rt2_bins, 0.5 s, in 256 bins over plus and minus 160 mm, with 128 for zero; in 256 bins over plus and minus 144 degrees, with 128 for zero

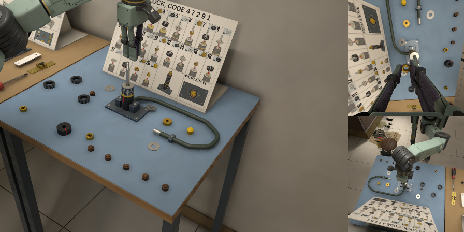R 828 -94 192, 1 0 -100, -99 10 -1, 20. Base. Camera 80 -643 679, 70 37 -61, 52 -85 8

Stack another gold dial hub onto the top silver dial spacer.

0 105 126 134 128 128 132 224 128 128 128
